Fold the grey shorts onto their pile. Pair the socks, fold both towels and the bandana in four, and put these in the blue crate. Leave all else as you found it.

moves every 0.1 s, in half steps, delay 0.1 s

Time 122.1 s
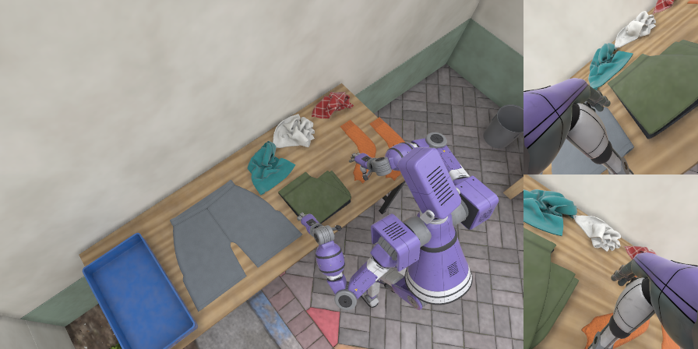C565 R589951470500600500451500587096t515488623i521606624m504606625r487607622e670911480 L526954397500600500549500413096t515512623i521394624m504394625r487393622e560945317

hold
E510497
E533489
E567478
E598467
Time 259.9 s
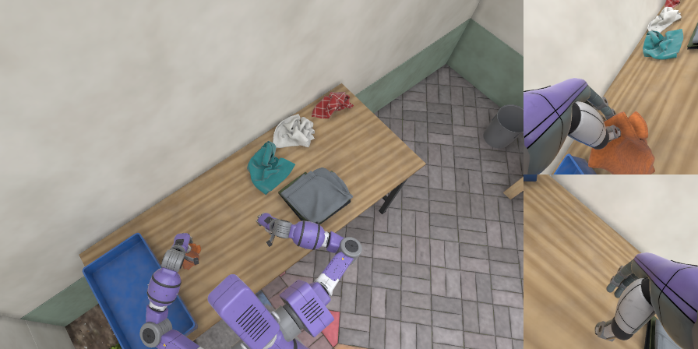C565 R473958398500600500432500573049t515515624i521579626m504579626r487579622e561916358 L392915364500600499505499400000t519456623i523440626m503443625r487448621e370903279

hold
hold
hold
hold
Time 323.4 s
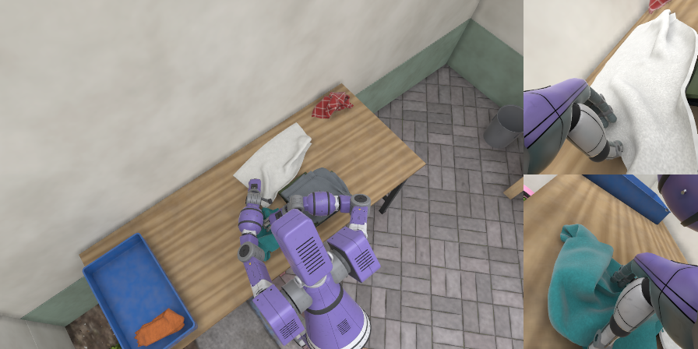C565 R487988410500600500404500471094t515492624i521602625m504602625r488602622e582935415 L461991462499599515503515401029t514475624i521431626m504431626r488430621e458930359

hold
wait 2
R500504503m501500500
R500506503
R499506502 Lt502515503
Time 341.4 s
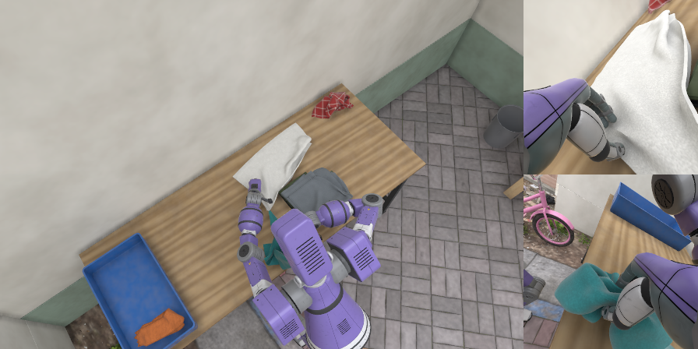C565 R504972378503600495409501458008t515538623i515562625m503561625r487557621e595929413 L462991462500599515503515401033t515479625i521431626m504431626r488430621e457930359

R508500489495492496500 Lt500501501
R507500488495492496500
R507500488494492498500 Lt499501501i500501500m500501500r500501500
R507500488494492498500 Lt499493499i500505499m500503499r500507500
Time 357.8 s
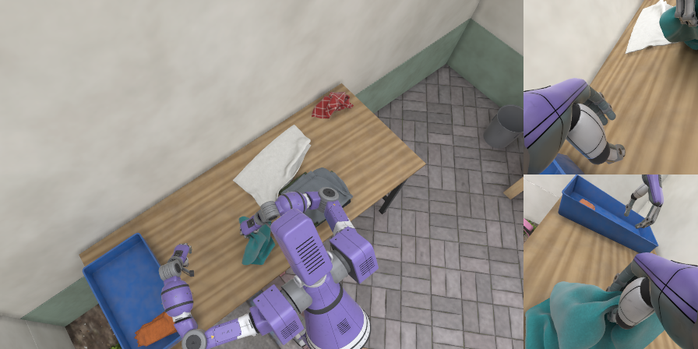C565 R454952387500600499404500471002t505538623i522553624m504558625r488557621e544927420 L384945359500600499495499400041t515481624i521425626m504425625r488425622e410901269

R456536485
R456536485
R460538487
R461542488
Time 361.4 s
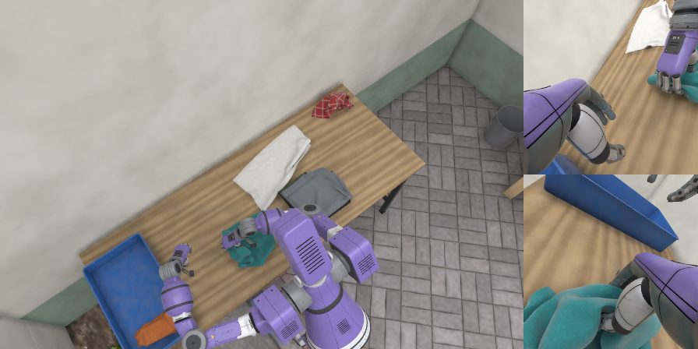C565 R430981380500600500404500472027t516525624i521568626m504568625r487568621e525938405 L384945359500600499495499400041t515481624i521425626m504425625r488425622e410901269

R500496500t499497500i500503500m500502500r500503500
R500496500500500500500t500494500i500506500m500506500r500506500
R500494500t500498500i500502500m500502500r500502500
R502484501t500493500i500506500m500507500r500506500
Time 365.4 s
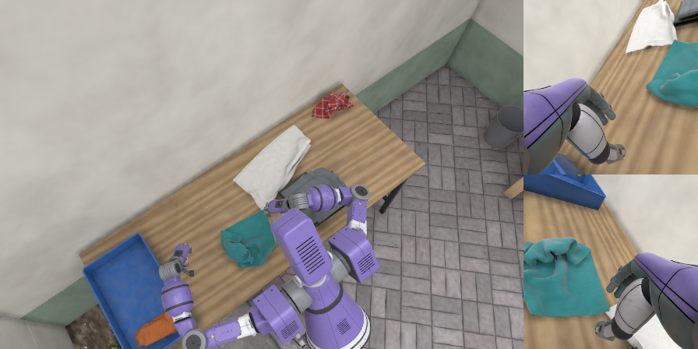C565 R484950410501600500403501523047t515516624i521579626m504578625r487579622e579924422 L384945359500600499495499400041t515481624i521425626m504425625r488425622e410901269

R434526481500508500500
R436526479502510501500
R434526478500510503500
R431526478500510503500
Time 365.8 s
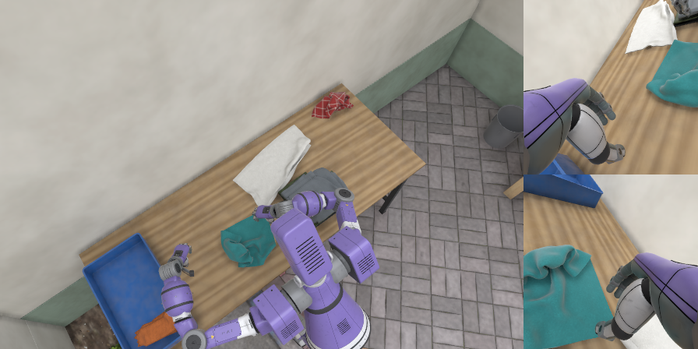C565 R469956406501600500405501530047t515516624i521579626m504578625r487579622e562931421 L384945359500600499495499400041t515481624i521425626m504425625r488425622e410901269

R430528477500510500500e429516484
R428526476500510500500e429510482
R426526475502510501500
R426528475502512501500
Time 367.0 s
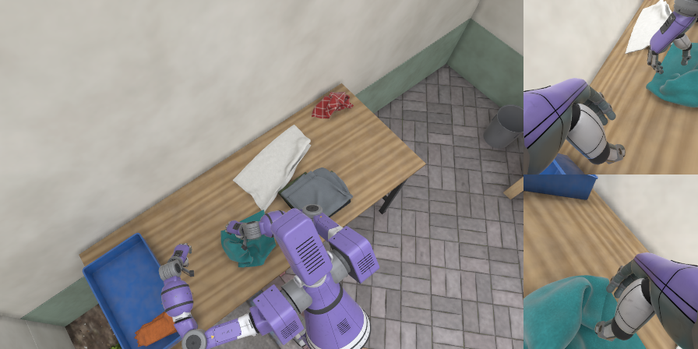C565 R435977395501600501412500548047t515516624i521579626m504578625r487579622e528940405 L384945359500600499495499400041t515481624i521425626m504425625r488425622e410901269

hold
hold
hold
R500506500
R500514500
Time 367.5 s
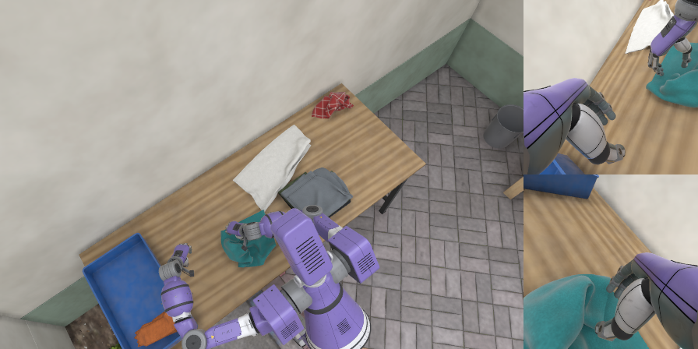C565 R435978395500600501412500548047t515516624i521579626m504578625r487579622e528941404 L384945359500600499495499400041t515481624i521425626m504425625r488425622e410901269

R500522500
R500526500e504504501
R499530502499498502500
R499532502
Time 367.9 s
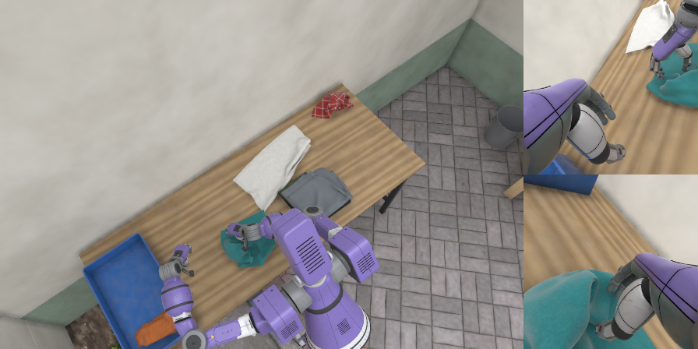C565 R435983395500600500412500548047t515516624i521579626m504578625r487579622e529942404 L384945359500600499495499400041t515481624i521425626m504425625r488425622e410901269

R500528500
R500524500
R500518500
R500514500
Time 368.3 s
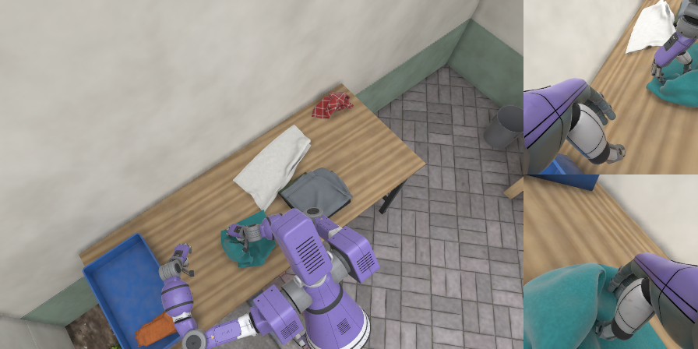C565 R435989395500600500412500547047t515516624i521579626m504578625r487579622e530944403 L384945359500600499495499400041t515481624i521425626m504425625r488425622e410901269

Ri500499500
hold
Rm500501500
Ri499499500
Rt500503500i500497500m500497500r500497500
Rt500504500m500499500r500494500
R499502502t501515498i500491499m500496499r500494500
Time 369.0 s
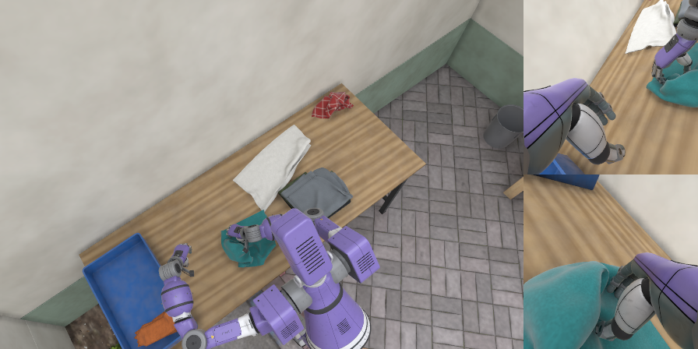C565 R435990395500600500412500547047t515516624i521578625m504578625r487578622e530945402 L384945359500600499495499400041t515481624i521425626m504425625r488425622e410901269

Rt500502500i500498500m500499500r500498500
R500502500t501509499i500493499m500496500r500496500
Rt501512497i500491498m500494499r500495500
R500502500t502520495i499487498m500492499
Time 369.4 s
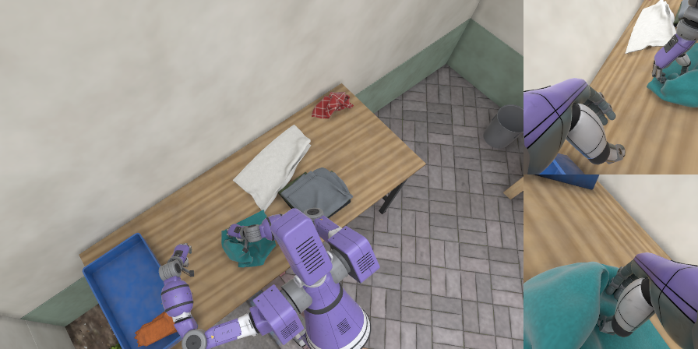C565 R435990395500600500412500547035t515524624i521574625m504574625r487573622e530945402 L384945359500600499495499400041t515481624i521425626m504425625r488425622e410901269

Rt502520493i499486497m500491498r500496500
R497502500t501517494i499487497m500492498r500496500
Ri500489497m500493499r500495500
R497500500t501510497r500495500
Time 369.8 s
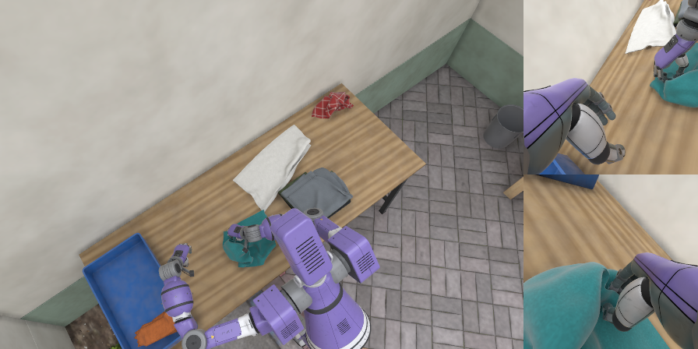C565 R434990395500600500412500547007t517542619i520563623m504564623r487567622e530945402 L384945359500600499495499400041t515481624i521425626m504425625r488425622e410901269

Rt501513495i500488497m500495499r500496500
R497500500t501516494i500487496m500494499r500496500
Rt502519491i500484495m500492498r500497500
R498502503t502523488i499481493m501491497r500497500
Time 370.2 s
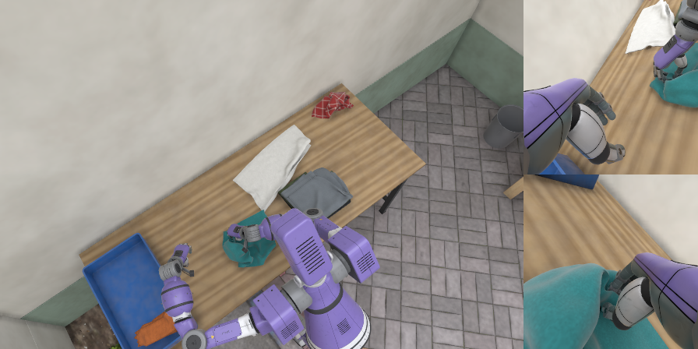C565 R434990395500600500412500547004t517542620i521562624m504561624r487561622e529945402 L384945359500600499495499400041t515481624i521425626m504425625r488425622e410901269

R498502503t502524488i499480493m501491497r500497500
Rt502526487i499479492m501491497
R499502502t503527486m500490497r500498500
Rt502528485i499478491m500489496r500498500
R497502500i499477490r500497500
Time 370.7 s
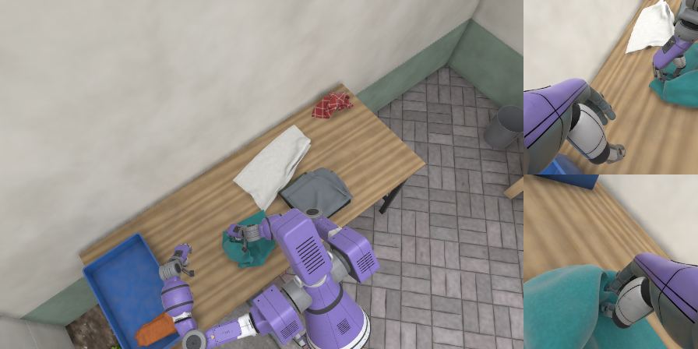C565 R433990396500600500412500547002t518543621i521561625m504559625r487557622e529944402 L385945359500600499495499400041t515481624i521425626m504425625r488425622e410901269

Rt502529484i499476490m500488495
R499502502t502529484r500498500
hold
Rt504530483i499477490m502489495r500499500
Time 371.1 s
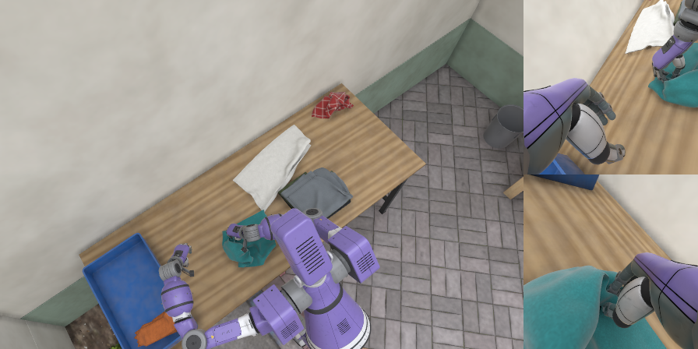C565 R433990396500600500412500547001t516543621i519560625m503558624r487554622e529944402 L384945359500600499495499400041t515481624i521425626m504425625r488425622e410901269

Ri501476490r500499500
hold
Rm501488495r500499500
Rt502531483r500499500
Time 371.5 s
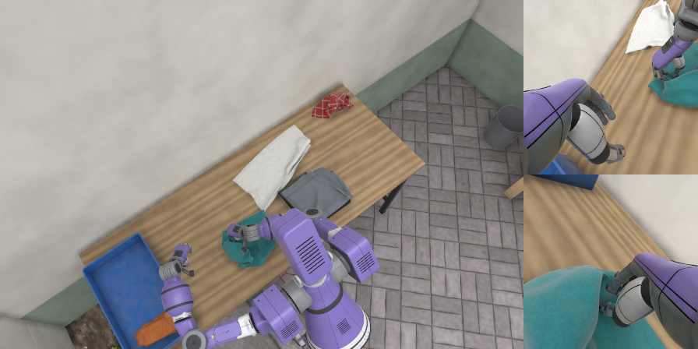C565 R433990396500600500412500547001t518543622i523559625m504558625r487553622e529944402 L384945359500600499495499400041t515481624i521425626m504425625r488425622e410901269

R502500501
R500490503i497476489r500499500
R500480503t503531482m500487494
R499468502r500499500
R498460503t503532482m501487494
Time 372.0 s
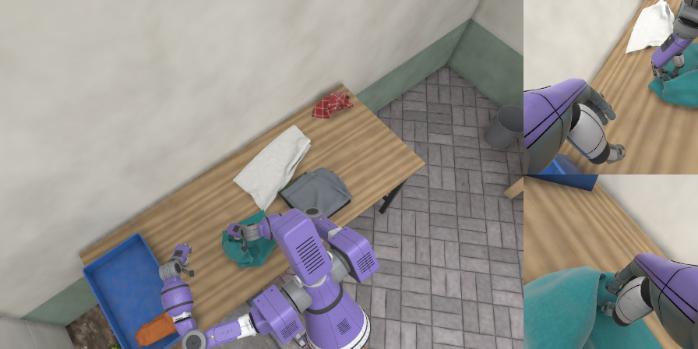C565 R433988396500600500412500547001t518543622i523559626m504558625r487552622e529944403 L384945359500600499495499400041t515481624i521425626m504425625r488425622e410901269

R498454503
R498454503
R496458502i496475489r500499500e490478513
R497466500
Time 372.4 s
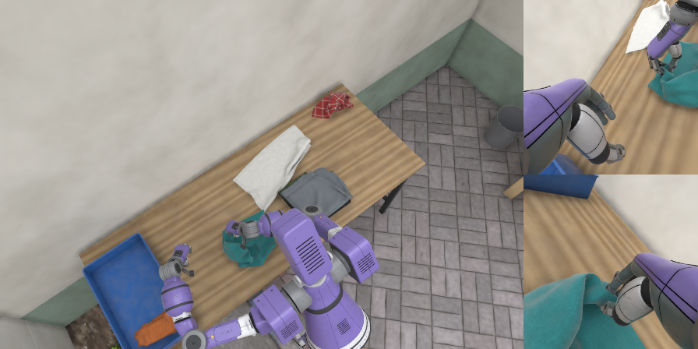C565 R433978397500600500412500547000t518543622i523560626m504557625r487552622e527941405 L384945359500600499495499400041t515481624i521425626m504425625r488425622e410901269

R499474502m501487494
R499482502
R500490500t502533481
Ri496475489
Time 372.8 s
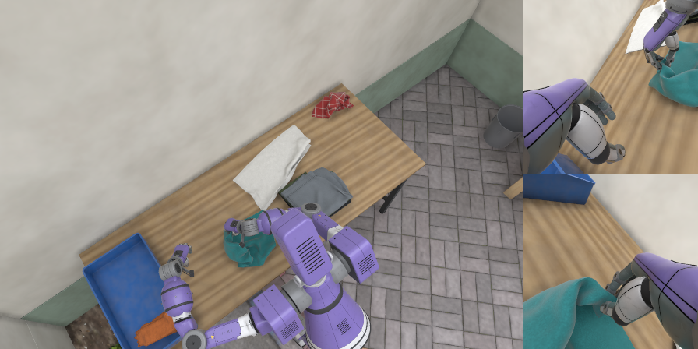C565 R432972397500600500412500547000t519543623i524559626m505557626r487551622e526938406 L384945359500600499495499400041t515481624i521425626m504425625r488425622e410901269

hold
Ri496474488
Rm500487494r500499500
hold
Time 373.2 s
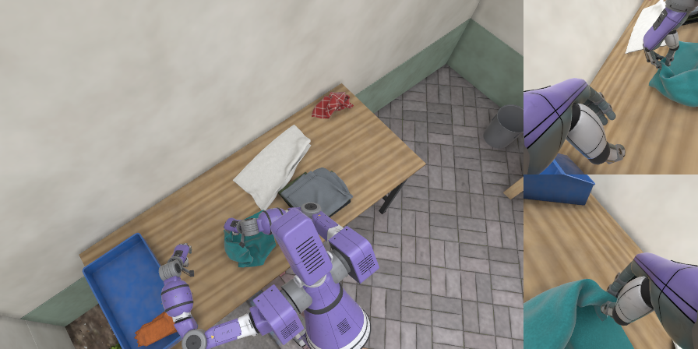C565 R432972397500600500412500547000t518543623i521559626m505556625r487551622e526937406 L384945359500600499495499400041t515481624i521425626m504425625r488425622e410901269

hold
R496486505t502534480
R493472512502500501500i497474488m501487493
R488456519505500504500
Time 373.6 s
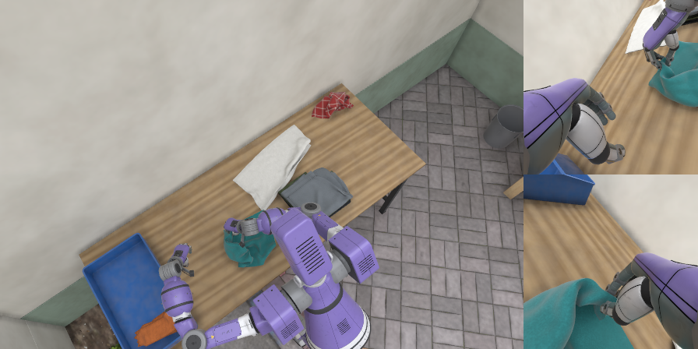C565 R432971397500600500412500547000t518542623i523559626m504556626r487550622e525937406 L384945359500600499495499400041t515481624i521425626m504425625r488425622e410901269

R488444523506500505500
R490436527506500505500i498473488
R490432530506500505500
R493432530508502506500
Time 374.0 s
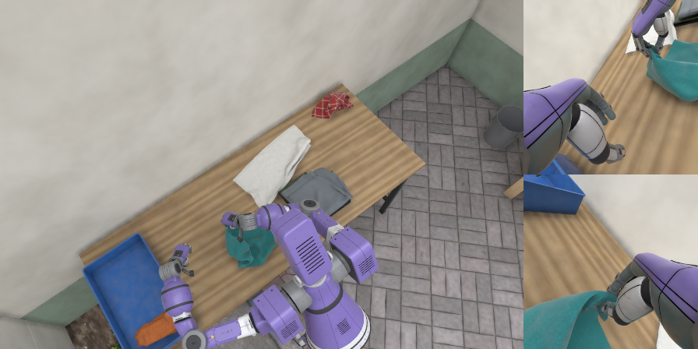C565 R430959402497600504412495547000t518543623i521559626m504556626r487550622e523932409 L384945359500600499495499400041t515481624i521425626m504425625r488425622e410901269

R494432531508502506500e496462519
R496434529508500506500
R497434530508500506500
R500434530508500506500
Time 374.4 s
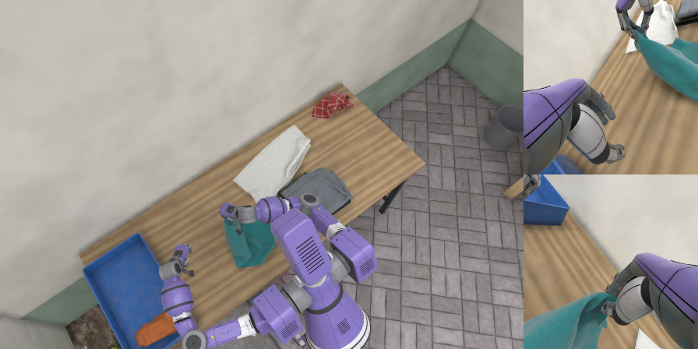C565 R428945409492599510412489547000t518543623i523559627m504556626r487550622e522924413 L384945359500600499495499400041t515481624i521425626m504425625r488425622e410901269

R503432530508502506500
R507434530508502506500
R510434533508502509500r500499500
R514436535508502509500
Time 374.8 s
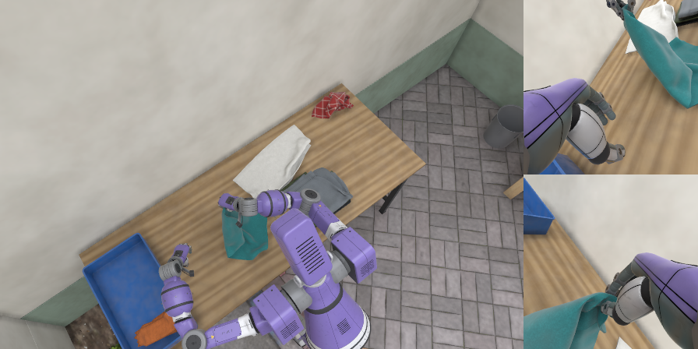C565 R429930416488598516414482547000t518543623i523559627m504556626r487550622e522918416 L384945359500600499495499400041t515481624i521425626m504425625r488425622e410901269

R515436536508502506500e514466518
R518438536508502506500e517466518
R523436540508504506500e521470518
R527438538508502506500e520472517
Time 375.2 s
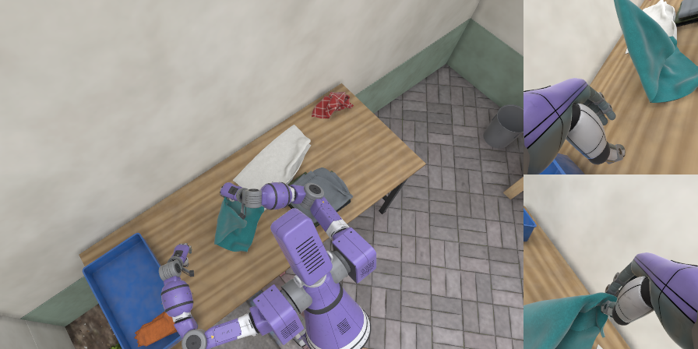C565 R432916424483596522416474547000t518543623i523559627m504556626r487549622e526911419 L384945359500600499495499400041t515481624i521425626m504425625r488425622e410901269

R528440539508502506500e522474517
R525448534507502508500
R523456530505502506500
R519466524505502504500
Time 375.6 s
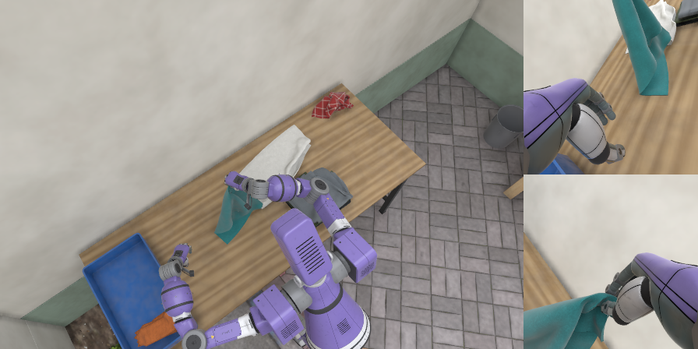C565 R437903432479594528418467547000t518543623i523559627m504556626r487549622e530906423 L384945359500600499495499400041t515481624i521425626m504425625r488425622e410901269

R514476515503502502500
R507486508m500486493
R503496502502500501500
R500500500m501486493
